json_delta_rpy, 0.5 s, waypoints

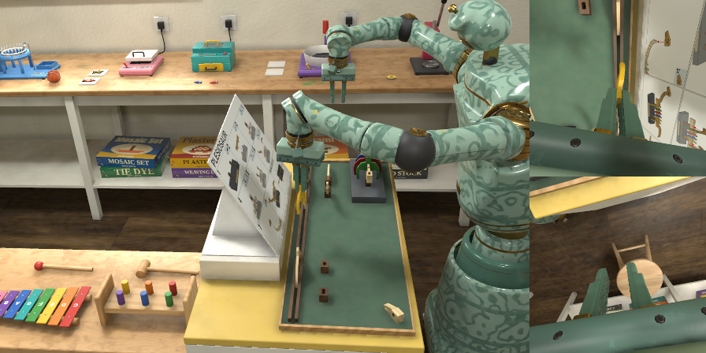R 525 -315 180, 0 0 -100, 100 1 0, 24. L 613 281 185, 0 0 -100, 97 -23 0, 5. Base. Camera 516 1536 927, 13 -86 -49, -99 -12 -5

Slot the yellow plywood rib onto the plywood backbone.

{"right": {"position": {"x": -0.1, "y": -0.2, "z": 0.0}}, "left": {"position": {"x": -47.0, "y": -94.1, "z": 36.2}, "rotation": {"roll": 0.1, "pitch": 0.2, "yaw": -20.3}, "grip": 0.00}, "base": {"forward": 0.1, "left": 0.0, "turn_left": 0.0}}
